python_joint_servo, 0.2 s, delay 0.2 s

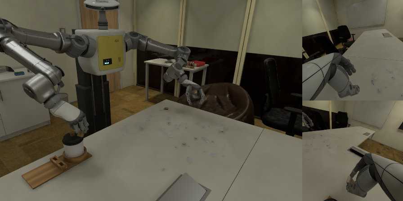R joints 41 106 -65 113 124 -27 -8, 496 -498 943, -12 32 -94, 97 23 -4, 11, tips 15 29 134, 18 65 136, 7 49 69, -11 47 61. L joints 63 49 -82 114 20 -78 134, 693 128 923, 31 -31 -90, -81 -59 -8, 38, tips 14 -23 134, 26 -78 135, 7 -78 135, -11 -44 71. Torso joints 727. Base. Camera 1160 -887 1365, -57 73 -37, 78 62 2
right.servo_j([0.723, 1.843, -1.137, 1.972, 2.162, -0.474, -0.133])
right.gripper.move(0.011)
right.move_thumb(0.015, 0.029, 0.134)
right.move_index(0.018, 0.065, 0.136)
right.move_middle(0.007, 0.049, 0.069)
right.move_ring(-0.011, 0.047, 0.061)
left.servo_j([1.100, 0.864, -1.432, 1.982, 0.355, -1.368, 2.347])
left.gripper.move(0.038)
left.move_thumb(0.014, -0.023, 0.134)
left.move_index(0.026, -0.078, 0.135)
left.move_middle(0.007, -0.078, 0.135)
left.move_ring(-0.011, -0.044, 0.071)
torso.move(0.727)
base.move(0.000, 0.000, 0.000)

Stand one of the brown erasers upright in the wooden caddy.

right.servo_j([0.630, 1.993, -1.204, 1.912, 2.605, -0.526, -0.481])
right.gripper.move(0.000)
right.move_thumb(0.016, 0.040, 0.131)
right.move_index(0.019, 0.054, 0.133)
right.move_middle(0.007, 0.049, 0.068)
left.servo_j([1.101, 0.863, -1.433, 1.980, 0.356, -1.369, 2.346])
left.gripper.move(0.039)
left.move_index(0.026, -0.077, 0.135)
left.move_middle(0.007, -0.079, 0.135)
